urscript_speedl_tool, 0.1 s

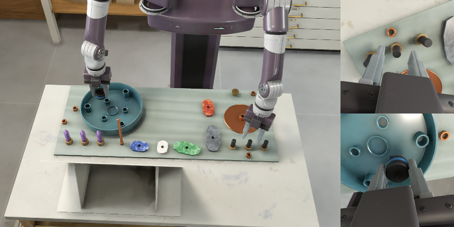R -253 1125 981, -1 100 0, -100 -1 3, 39. L 317 1151 793, -13 97 -21, -85 0 52, 42. Base. Camera 1972, 1 79 62, 100 -2 0

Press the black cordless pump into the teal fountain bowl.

speedl(in_tool([0.058, -0.107, 0.128, 0.00, 0.00, 0.00]), a=5) # right
rq_move(177) # right
speedl(in_tool([0.000, 0.000, 0.000, 0.00, 0.00, 0.00]), a=5) # left
rq_move(140) # left
set_base([0.000, 0.000, 0.00])
